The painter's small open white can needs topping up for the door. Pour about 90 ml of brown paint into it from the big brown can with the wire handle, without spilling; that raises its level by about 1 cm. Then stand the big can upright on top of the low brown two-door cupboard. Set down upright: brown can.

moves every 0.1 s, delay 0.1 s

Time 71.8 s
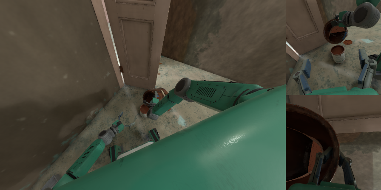C557 R528677373518509598529404503004e556596323 L471683319561530573577500436116e413621212 E478557

hold
hold
hold
hold
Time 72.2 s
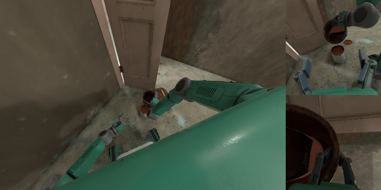C557 R527677373518509598529404503004e556596323 L471683319561530573577500436116e413621212 E478557

hold
hold
hold
hold
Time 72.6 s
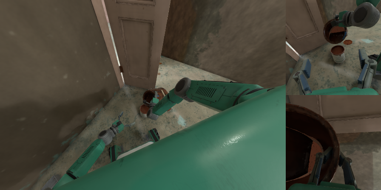C557 R528677373518509598529404503004e556596323 L471683319561530573577500436116e413621212 E478557

hold
hold
hold
hold
